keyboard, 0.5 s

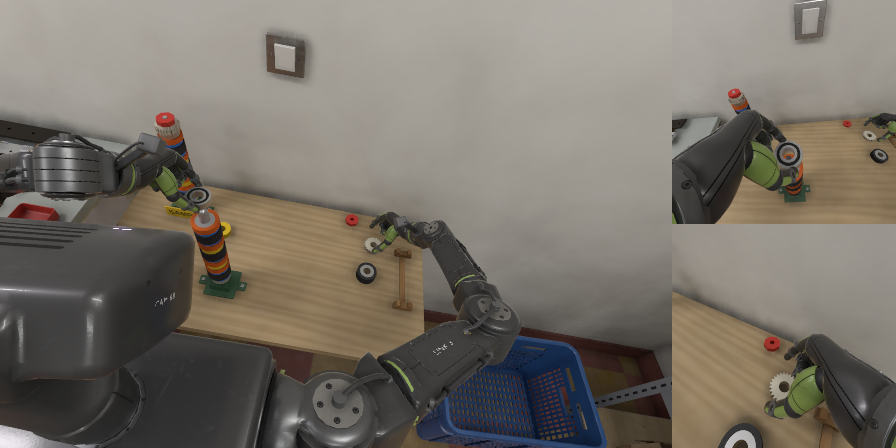R 217 811 580, -51 86 -2, -3 0 100, 49, tips 15 3 124, 15 90 125, 6 44 74, -10 40 66, -22 40 59. L -197 507 429, 49 87 6, 14 -1 -99, 26, tips 14 -18 124, 14 -73 125, 7 -45 62, -11 -43 56, -22 -41 51. Base. Camera 868, 10 79 60, 99 -13 0

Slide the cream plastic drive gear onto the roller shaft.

R> d9 f8 w3 e1 L> x15
